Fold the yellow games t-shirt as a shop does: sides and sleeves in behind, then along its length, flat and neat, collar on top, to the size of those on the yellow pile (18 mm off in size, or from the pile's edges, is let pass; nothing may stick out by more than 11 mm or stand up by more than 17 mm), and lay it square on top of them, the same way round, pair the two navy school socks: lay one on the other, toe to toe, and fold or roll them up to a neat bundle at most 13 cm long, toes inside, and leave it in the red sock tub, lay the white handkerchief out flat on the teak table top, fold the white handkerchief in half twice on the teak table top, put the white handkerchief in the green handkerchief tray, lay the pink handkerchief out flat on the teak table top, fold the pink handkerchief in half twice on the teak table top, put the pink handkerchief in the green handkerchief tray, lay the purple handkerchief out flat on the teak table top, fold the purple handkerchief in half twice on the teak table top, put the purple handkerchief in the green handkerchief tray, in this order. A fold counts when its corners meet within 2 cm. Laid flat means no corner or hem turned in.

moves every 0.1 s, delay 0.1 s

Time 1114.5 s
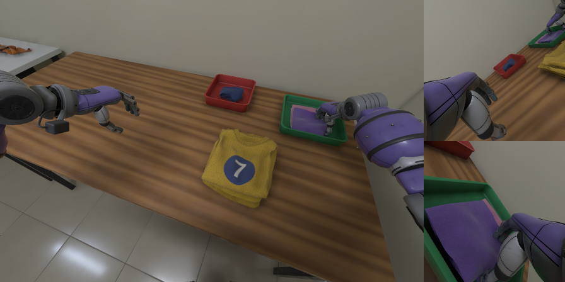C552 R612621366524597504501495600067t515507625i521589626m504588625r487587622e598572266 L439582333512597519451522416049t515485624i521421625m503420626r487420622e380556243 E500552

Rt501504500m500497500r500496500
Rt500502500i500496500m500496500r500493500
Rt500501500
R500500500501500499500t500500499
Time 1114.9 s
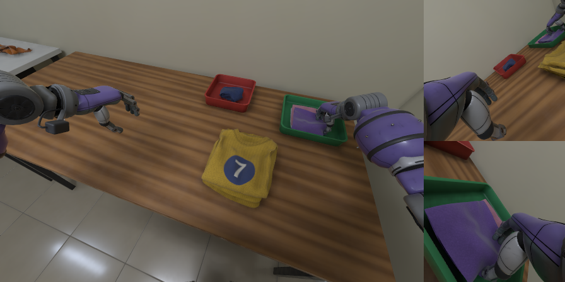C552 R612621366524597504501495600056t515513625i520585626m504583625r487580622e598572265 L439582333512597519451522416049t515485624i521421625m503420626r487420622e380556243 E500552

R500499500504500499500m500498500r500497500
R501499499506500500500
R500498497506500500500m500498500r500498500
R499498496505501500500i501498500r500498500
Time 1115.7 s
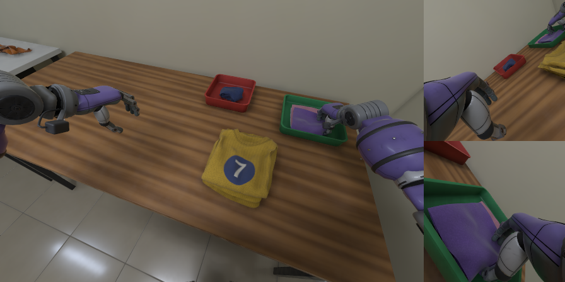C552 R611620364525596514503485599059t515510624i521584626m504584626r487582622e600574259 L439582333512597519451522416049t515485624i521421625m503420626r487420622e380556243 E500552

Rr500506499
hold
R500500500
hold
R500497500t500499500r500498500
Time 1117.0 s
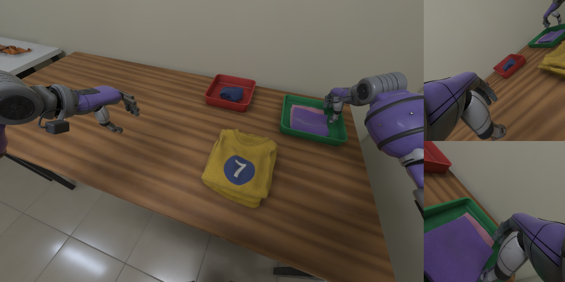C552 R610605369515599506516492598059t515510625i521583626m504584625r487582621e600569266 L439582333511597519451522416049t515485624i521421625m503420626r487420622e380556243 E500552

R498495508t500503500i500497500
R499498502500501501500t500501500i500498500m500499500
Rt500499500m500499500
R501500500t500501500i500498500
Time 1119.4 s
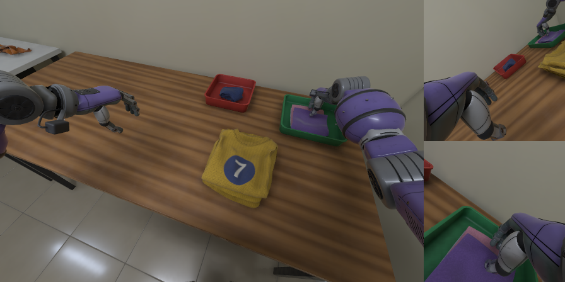C552 R604616382504599510532490594026t515527624i521567625m504569625r487570621e585567280 L439582333511597519451522416049t515485624i521421625m503420626r487420622e380556243 E500552

R500508500
R500507500
R500505500
hold
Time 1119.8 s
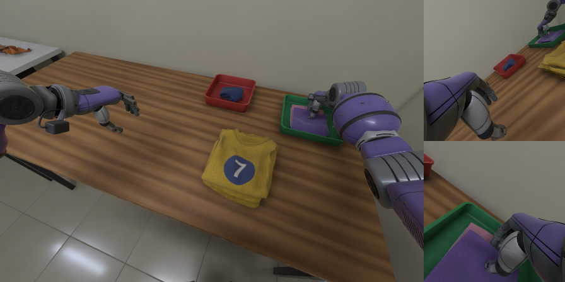C552 R604619382504599510532489594029t515525624i521569625m504569625r487570621e584568281 L439582333511597519451522416049t515485624i521421625m503420626r487420622e380556243 E500552

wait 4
R500500499t500502500i500497500m500497500r500497500
R499500498500501501500t500504500i500498500m500499500r500494500
R499500497501501501500t500501500i500499500m500499500r500499500
R499500497501500500500t500504500i500496500m500495500r500496500
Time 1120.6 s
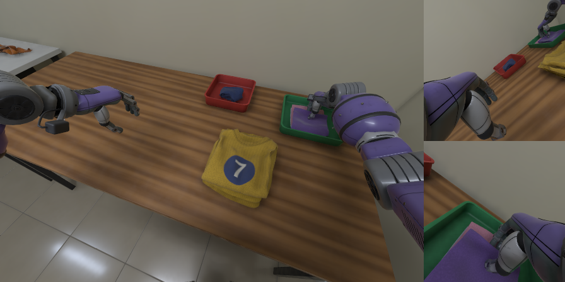C552 R604620382503599510533490594025t515527624i521567625m504567625r487567621e585568280 L439582333512597519451522416049t515485624i521421625m503420626r487420622e380556243 E500552

R499501497502500499500m500495500r500496500
R499500497502500499500t500504500i500496500m500495500
R499501497t500503500i500495500m500495500r500496500
R499500497502500499500t500503500m500495500r500496500
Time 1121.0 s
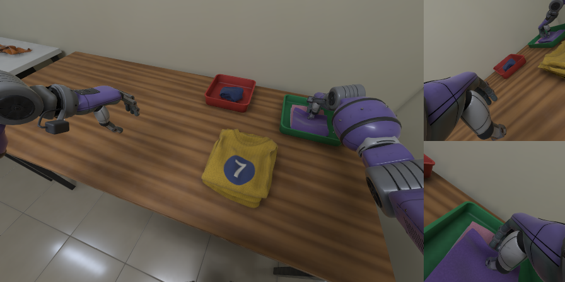C552 R604620381504599512533487594017t515531624i521563625m504563625r487563621e586571278 L439582333512597519451522416049t515485624i521421625m503420626r487420622e380556243 E500552

R499500497t500504500i500495500m500495500r500496500
R499501497502500500500t500504500i500495500m500495500r500495500
R499500498502500500500t500504500i500495500m500495500r500495500
Rt500504500i500494500m500494500r500495500
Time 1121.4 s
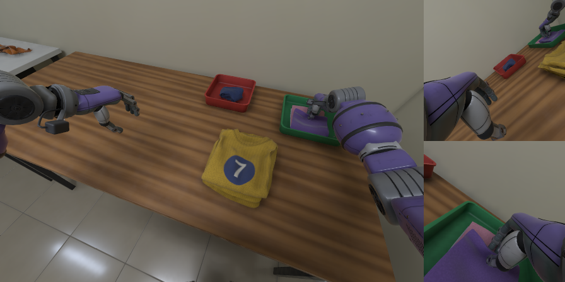C552 R603620380505599515533484593008t515535624i521558626m504557626r487558621e587573275 L439582333512597519451522416049t515485624i521421625m503420626r487420622e380556243 E500552

Rt500504500i500494500m500494500r500495500
R501499500t500505500i500493499m500494499r500495500
Rt500506500i500492498m500493499r500495500
R500499500t500508499r500495500
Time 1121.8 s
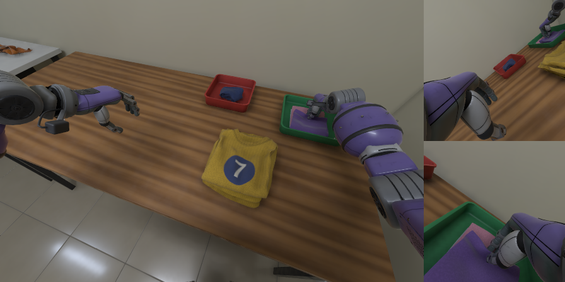C552 R603620379505599516533483593001t515536625i521553626m504552627r487552622e587573274 L439582333512597519451522416049t515485624i521421625m503420626r487420622e380556243 E500552

Rt500509497m500496498
Rt501516495i499490497m501494497
Rt501520493i498488495m501492496
hold
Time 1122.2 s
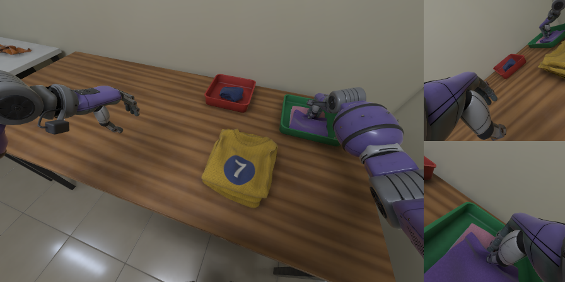C552 R603619379505599516533483593000t515537626i522551626m504550627r487547622e588573274 L439582333512597519451522416049t515485624i521421625m503420626r487420622e380556243 E500552

hold
Ri499489496
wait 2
R500501501t501516494i498493497m500497497r500503500
R500502501t500506497i499504500m500504498r500509500
R500501502t500498499i499509500m500511500r499513501
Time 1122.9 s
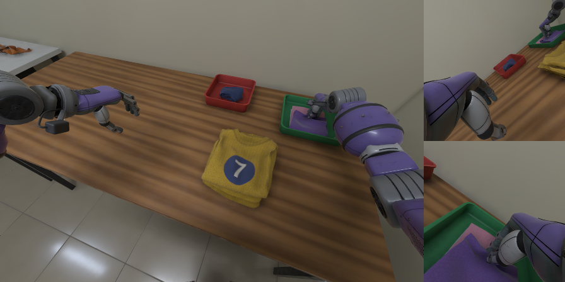C552 R603619379505599516533483593000t515537626i522550625m504549626r487547622e587573274 L439582333512597519451522416049t515485624i521421625m503420626r487420622e380556243 E500552

R501500503t500503499i500505500m500503500r500503500
R501498504t500499500i500509500m500505501r500504500
R501497504i500502500m500501500r501501499
R501496505501500500500t500493500i500506500m500507500r501508500
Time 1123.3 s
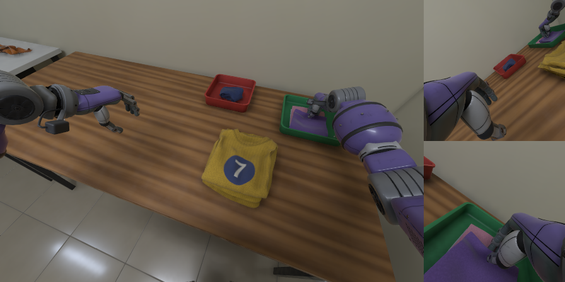C552 R604619380505599516533484593003t515538624i521557626m504556626r487555622e587572276 L439582333511597519451522416049t515485624i521421625m503420626r487420622e380556243 E500552

R501495505t500498500i500500499m500501499r500502500
R501494505t500495500i500504500m500505500r500505500
R502492505t500499500i500501500m500501500r500501500
R501491503t500494500i500506500m500507500r500506500
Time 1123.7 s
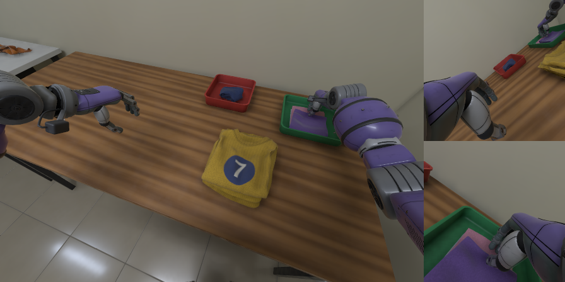C552 R604617383505599516533483593012t515533624i521560625m504560625r487561622e586571278 L439582333511597519451522416049t515485624i521421625m503420626r487420622e380556243 E500552

R499490500t500499500i500501500m500501500r500501500
R499488498t500494500i500505500m500505500r500505500
R499487496t500499500i500501500m500501500r500501500
R499487495499500500500t500494500i500506500m500506500r500506500
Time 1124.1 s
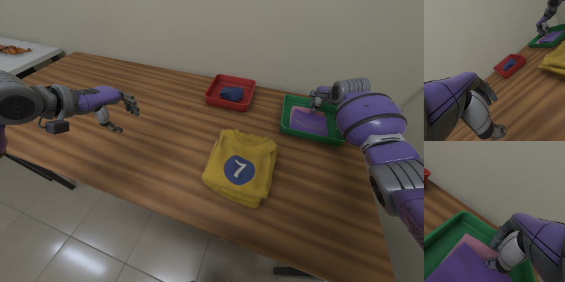C552 R604613383505598517533483593020t515529625i521564626m504565625r487565622e587570278 L439582333512597519451522416049t515485624i521421625m503420626r487420622e380556243 E500552

R500487494498500499500t500499500i500501500m500501500r500501500
R502487492496500499500t500494500i500506500m500505500r500505500
R502488490494500499500t500499500i500501500m501500500r500501500
R504487488493500499500t500495500i500505500m500505500r500505500
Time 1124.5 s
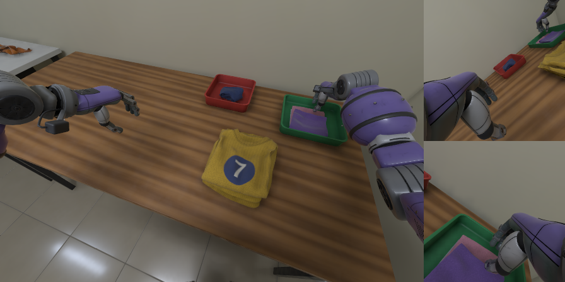C552 R604607380506599513533485593028t515525625i521569626m504569625r487569622e589569276 L439582333512597519451522416049t515485624i521421625m503420626r487420622e380556243 E500552

R506489485492500499500t500499500i500501500m500501500r500501500
R507490484493500500500t500496500i500503500m500504500r500503500
R507492483493500500500t500499500i500501500m500501500r500501500
R507494484494500499500t500497500i500502500m500502500r500502500e511494494
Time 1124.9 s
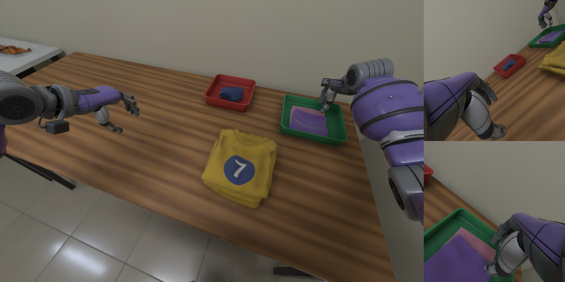C552 R607602374507600503533494594035t515522624i521572626m504572626r487573622e593567275 L439582333512597519451522416049t515485624i521421625m503420626r487420622e380556243 E500552

R507494485495500499500
R505496490497500500500
hold
R500500500
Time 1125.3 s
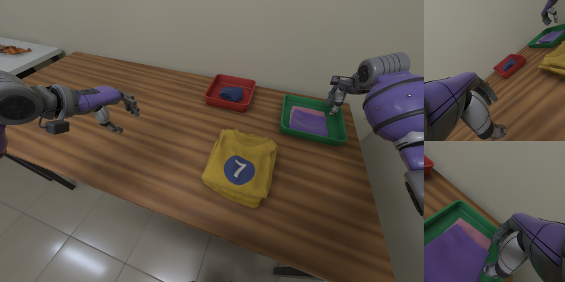C552 R609600368508600497533501595040t514519624i521574626m504574626r487574622e597566273 L439582333512597519451523416049t515485624i521421625m503420626r487420622e380556243 E500552

hold
hold
R499501503501499500500
R498503507503499500500
R498504510505498500500
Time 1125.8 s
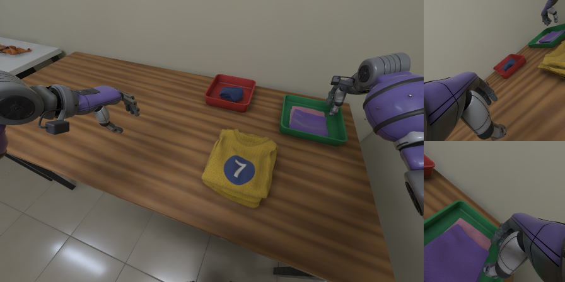C552 R609600368508600498532500595040t514519624i521574626m504574626r487575622e597565273 L439582333511597519451522416049t515485624i521421625m503420626r487420622e380556243 E500552

R498506510506498500500
R497507511507498500500
R497508512508498500500
R497510511508497500500
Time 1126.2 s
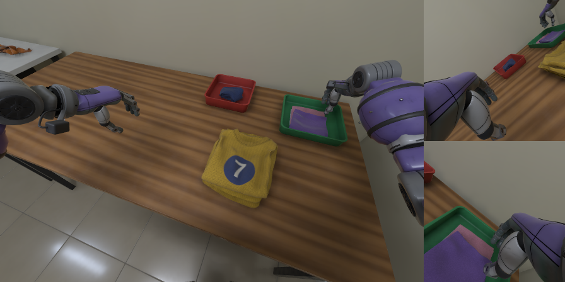C552 R608603373508599507529491595040t514519624i521574626m504574626r487575622e595567273 L439582333512597519451522416049t515485624i521421625m503420626r487420622e380556243 E500552

R497512510508497500500
R498512509509497500500
R498513507509497500500
R498514505507498500500
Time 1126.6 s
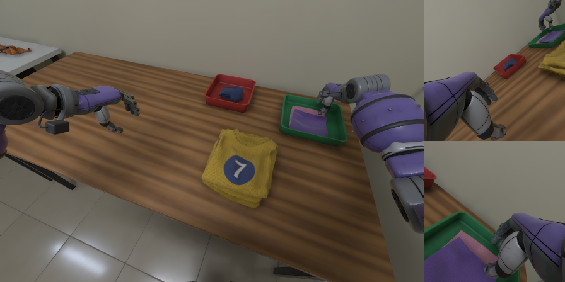C552 R607608378507598519525480595040t514519624i521574626m504574626r487575622e594570271 L439582333512597519451522416049t515485624i521421625m503420626r487420622e380556243 E500552

R498515504504499500500
R499515504
R499516503501500500500
R500514501
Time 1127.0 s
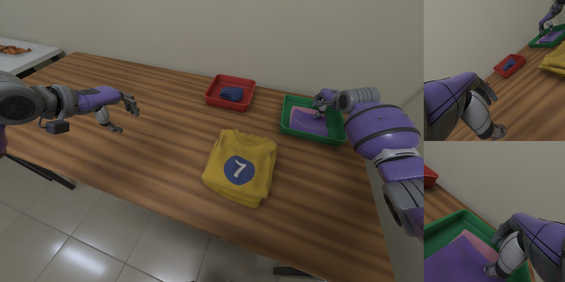C552 R606614380507597524523475594040t514519624i521574626m504574626r487575622e592573271 L439582333511597519451522416049t515485624i521421625m503420626r487420622e380556243 E500552

R500512500
R500509500
R499507500
R500505499
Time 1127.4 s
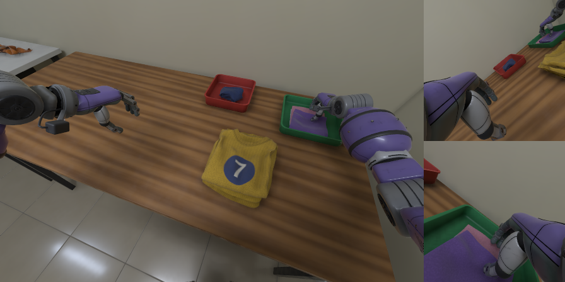C552 R606618380507597525524474594040t514519624i521574626m504574626r487575622e590574271 L439582333511597519451522416049t515485624i521421625m503420626r487420622e380556243 E500552

R500503499
R499502498t501500500
R498502497
R498502496t501499500
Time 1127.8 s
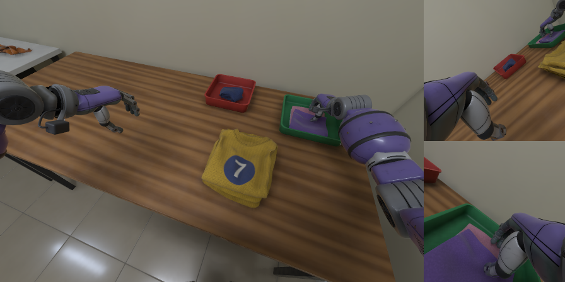C552 R606619380507597525523474594038t514521624i521574626m504574626r487575622e590575271 L439582333512597519451522416049t515485624i521421625m503420626r487420622e380556243 E500552

R497501496
R497501496t501497501
R497501496t501496501
R498501497
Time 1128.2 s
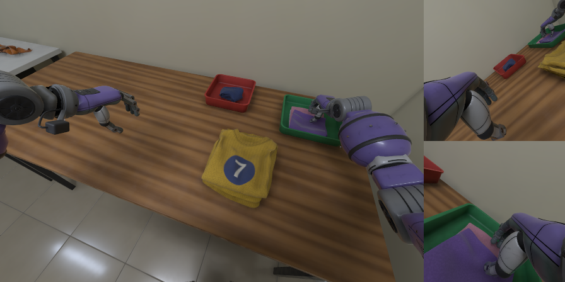C552 R605619378507597525523474594037t515522624i521574626m504574626r487575622e591576269 L439582333512597519451522416049t515485624i521421625m503420626r487420622e380556243 E500552

R498501497t501495501
hold
Rt501495500
Rt501495500
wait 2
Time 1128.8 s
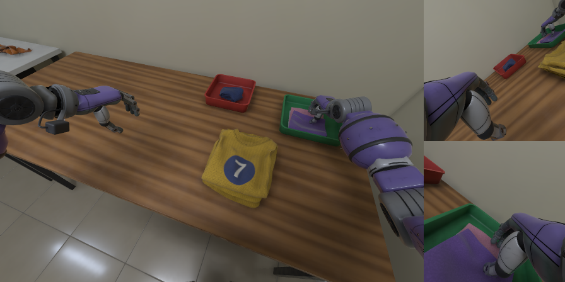C552 R604619377507597525523474594040t515519624i521574626m504574626r487575622e591577268 L439582333512597519451522416049t515485624i521421625m503420626r487420622e380556243 E500552

R500498499t500496500
R500495499
R500491500
R500488501t500501500
R500486500t500503500
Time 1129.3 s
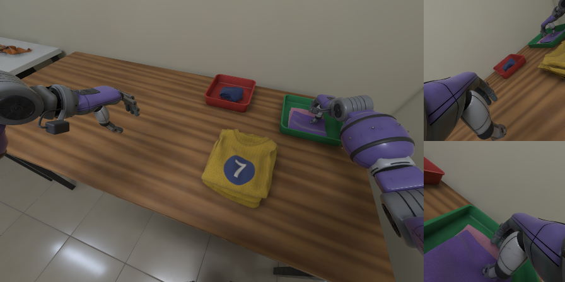C552 R604617377507597525523474594043t515516624i521574626m504574626r487575622e592576267 L439582333512597519451522416049t515485624i521421625m503420626r487420622e380556243 E500552

R501485500499500501500
R502484500495501501500
R502483500492502501500
R503482500490503501500
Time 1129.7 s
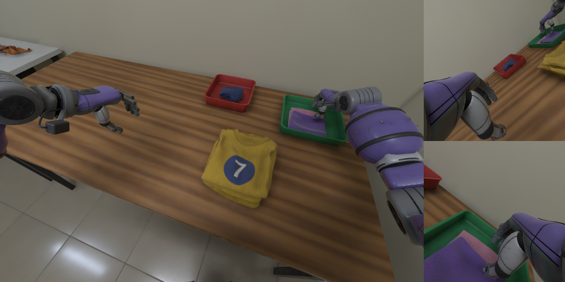C552 R604611377506597522524477594041t516518624i521574626m504574626r487575622e593574269 L439582333511597519451522416049t515485624i521421625m503420626r487420622e380556243 E500552

R505481499490503501500
R507481498490503502500
R508483496490503502500
R507484496491502501500
